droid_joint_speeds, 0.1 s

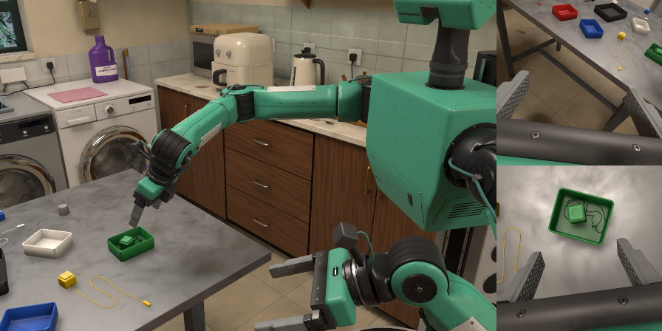R joints 87 24 -89 83 -120 91 93, 731 -136 130, 38 -26 -89, -56 -83 1, 84. L joints 1 47 19 136 -119 65 8, 526 344 230, 84 -38 -39, -39 -92 6, 110. Torso joints 583. Base. Camera 651 831 667, -17 -90 -40, -98 19 -1

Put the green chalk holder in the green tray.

[0.01, 0.00, 0.01, 0.06, 0.01, 0.04, 0.04, 0.24, 0.00, 0.00, 0.00, 0.00, 0.00, 0.00, 0.00, 0.00, 0.000, 0.000, 0.000, 0.00]
